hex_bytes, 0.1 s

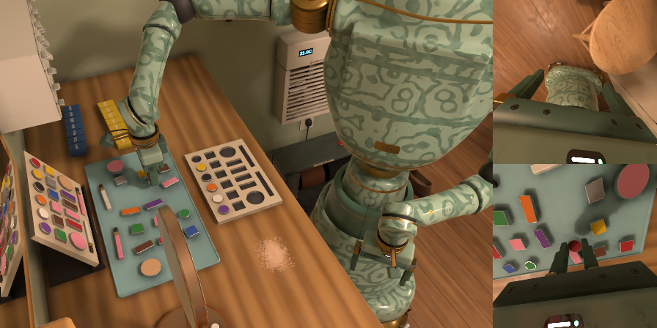R -225 808 777, 0 100 1, -40 -1 91, 25. L 332 965 604, 0 100 0, -93 0 36, 110. Base. Camera 1651, 1 70 71, 100 -1 0

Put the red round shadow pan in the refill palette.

70C8557DA800800800CC1800800800800800800000800800800
